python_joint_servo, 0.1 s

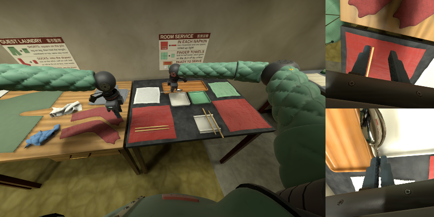R joints 88 41 -101 97 72 -70 -29, 863 -176 881, 26 0 -97, -97 0 -26, 6. L joints 107 52 -115 131 89 -74 -14, 581 188 961, 1 -1 -100, 100 -1 1, 35. Torso joints 670. Base. Head -7 46. Camera 144 -9 1430, 68 -8 -72, -12 -99 0
right.servo_j([1.528, 0.709, -1.754, 1.701, 1.264, -1.228, -0.502])
right.gripper.move(0.006)
left.servo_j([1.865, 0.906, -2.010, 2.280, 1.561, -1.289, -0.248])
left.gripper.move(0.035)
torso.move(0.670)
base.move(0.000, 0.000, 0.000)
head.move(-0.122, 0.800)

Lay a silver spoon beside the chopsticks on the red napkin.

right.servo_j([1.525, 0.712, -1.758, 1.794, 1.229, -1.250, -0.410])
right.gripper.move(0.005)
left.servo_j([1.862, 0.905, -2.011, 2.280, 1.558, -1.287, -0.247])
torso.move(0.672)
head.move(-0.123, 0.800)
